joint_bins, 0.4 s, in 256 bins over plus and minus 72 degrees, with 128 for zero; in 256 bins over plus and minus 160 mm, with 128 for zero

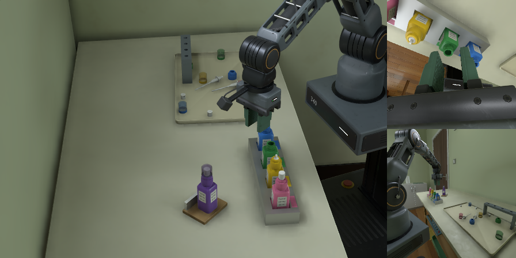R joints -27 27 84 0 69 3, 508 227 178, -1 0 -100, 41 -91 0, 27. Torso joints 408. Base. Camera 1086 1373 1082, -27 -76 -58, -93 36 -3

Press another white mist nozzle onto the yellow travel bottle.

147 119 146 128 119 123 72 128 128 128 128
